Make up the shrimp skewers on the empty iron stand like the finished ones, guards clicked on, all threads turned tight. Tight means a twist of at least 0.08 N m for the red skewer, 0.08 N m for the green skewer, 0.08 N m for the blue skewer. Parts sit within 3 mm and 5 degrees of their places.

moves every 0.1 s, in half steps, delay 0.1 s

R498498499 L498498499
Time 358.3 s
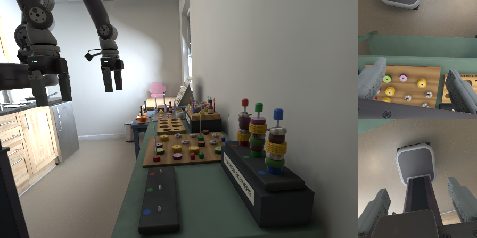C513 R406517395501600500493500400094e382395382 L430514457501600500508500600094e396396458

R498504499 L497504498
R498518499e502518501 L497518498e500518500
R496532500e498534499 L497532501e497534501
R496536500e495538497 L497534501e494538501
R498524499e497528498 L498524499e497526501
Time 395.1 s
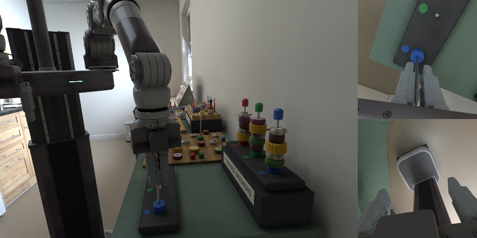C513 R393524363500600500406500466094e372402379 L485556342499600500586501551014e458456390

L499498502502386501500
Re500500500 L498498503503384499500e503498495
L498498503501384498500
L497498501501384498500
L497498501500384500500
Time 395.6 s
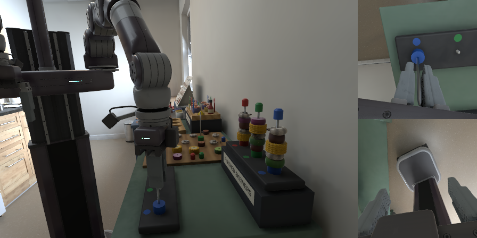C513 R393524363500600500406500466094e372403379 L485556342500600500511500599014e458456390

L499498502500384500500
L499498502500384500500
L498498503501392498500
L499498502501430498500
L499498502
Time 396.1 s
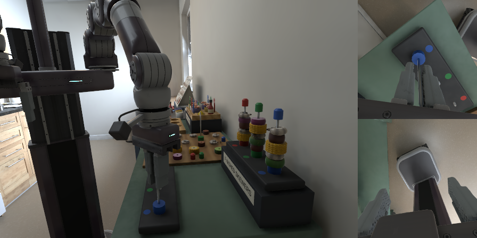C513 R393524363500600500406500466094e372403379 L485556342500600500417500555014e458456390

hold
L499498502500500500486
hold
hold
hold
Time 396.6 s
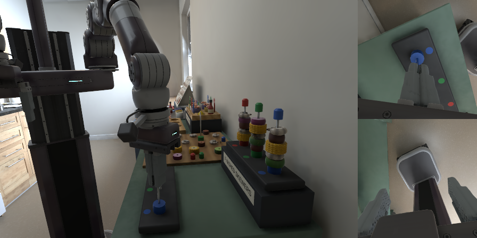C513 R393524363501600499406500466094e372403379 L484556342500600500413500550004e458456389

L503496499
hold
hold
L503496499498548503500
L503496499498594503500
L503496499498614503500
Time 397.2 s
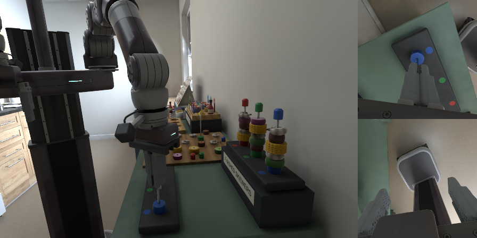C513 R393524363500600500406500466094e372403379 L484556342500600500420500560004e458456389

L503496499498618503500
L503496499498618503500
L504496498498616503500
L504496498499618502500
L504496498499618502500
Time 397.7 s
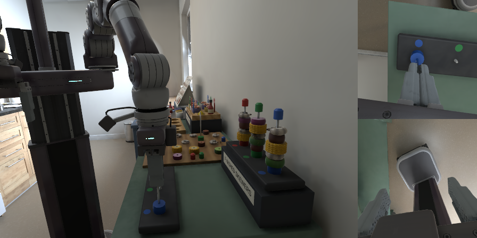C513 R393524363501600500406500466094e372403379 L484556343499600500521501598004e458456390

L504496498499618502500
L505496496499618502500
L505496496497616501500
L503496495497618501500
L503496495497618501500
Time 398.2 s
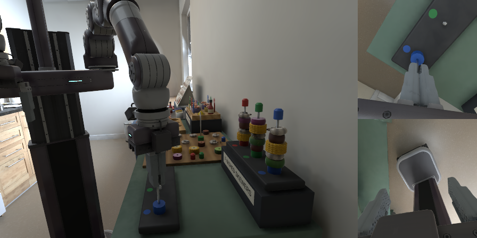C513 R393524363501600500406500466094e372403379 L484556343499600500591501541004e458456390

L503496495496616502500
L503496495496618502500
L502496497496618502500
L500496496496616502500
L500496496498616503500
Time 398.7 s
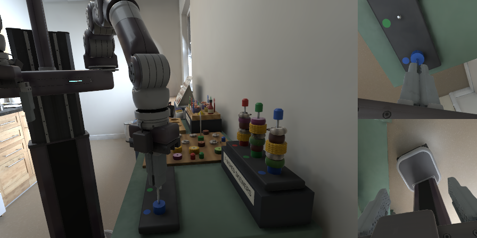C513 R393524363500600500406500466094e372403379 L485556343500600500581500441004e458456390

L502496497498618503500
L502496497499618502500
L502496497499618502500
L502496497499618502500
L501496498499618502500
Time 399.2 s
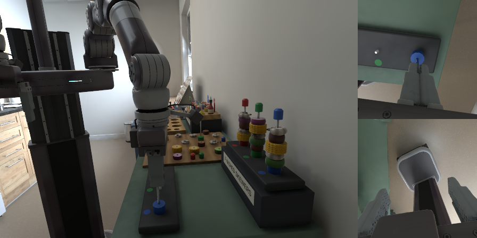C513 R393524363500600500406500466094e372403379 L485556342500600500490500400004e458456390

L501496498499610502500
L501496498499570502500
L501496498499528502500
hold
hold
